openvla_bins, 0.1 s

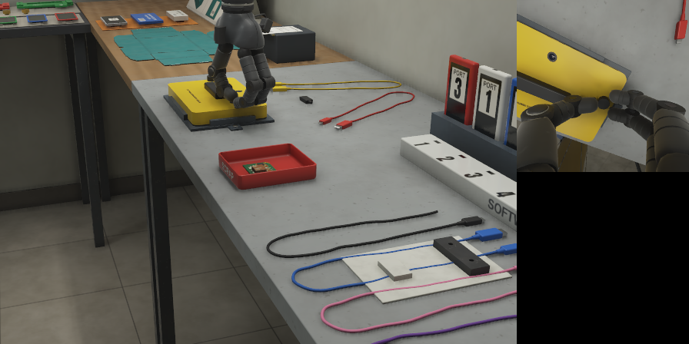R -39 -133 1371, 0 93 37, 66 28 -70, 15, tips 0 -19 158, 15 19 160, -15 19 160. Base. Camera 1278, -1 -93 -37

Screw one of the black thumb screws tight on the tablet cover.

128 128 128 127 96 115 28 128 128 128 128 128 128 128 128 128 128 128 128
